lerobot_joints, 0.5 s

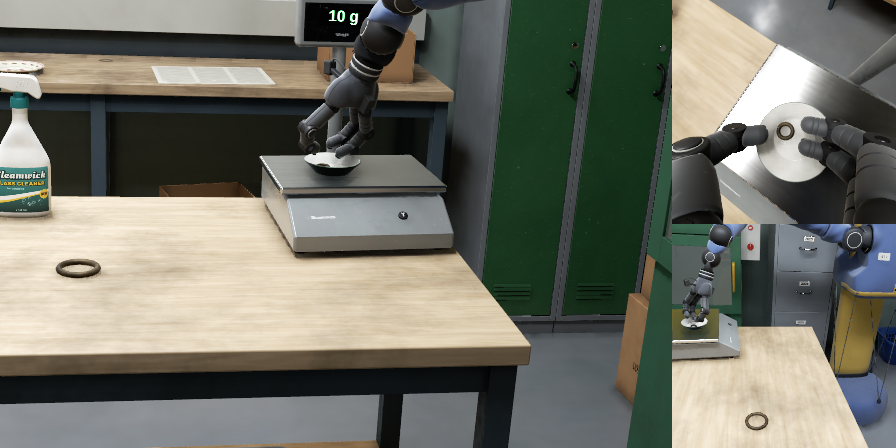R joints 2 110 -26 81 -48 7 -127, 584 -1053 147, 30 -30 -90, -82 -56 -9, 36, tips 0 -30 159, 15 29 161, -15 29 161. Torso joints 679. Camera 935 983 676, -18 -93 -31, -98 17 6
{"j1.pos": 1.8, "j2.pos": 109.9, "j3.pos": -26.2, "j4.pos": 81.3, "j5.pos": -48.1, "j6.pos": 7.1, "j7.pos": -126.8, "grip.pos": 24, "thumb_x.pos": 0.0, "thumb_y.pos": -30.2, "thumb_z.pos": 159.2, "index_x.pos": 15.2, "index_y.pos": 28.7, "index_z.pos": 161.5, "middle_x.pos": -15.2, "middle_y.pos": 28.8, "middle_z.pos": 161.4, "t1.pos": 678.7}

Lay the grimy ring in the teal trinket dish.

{"j1.pos": 10.5, "j2.pos": 117.7, "j3.pos": -31.9, "j4.pos": 93.2, "j5.pos": -50.7, "j6.pos": 3.7, "j7.pos": -119.8, "grip.pos": 41, "thumb_x.pos": 0.0, "thumb_y.pos": -43.9, "thumb_z.pos": 170.4, "index_x.pos": 15.2, "index_y.pos": 41.1, "index_z.pos": 170.4, "middle_x.pos": -15.2, "middle_y.pos": 41.3, "middle_z.pos": 170.3, "t1.pos": 678.7}
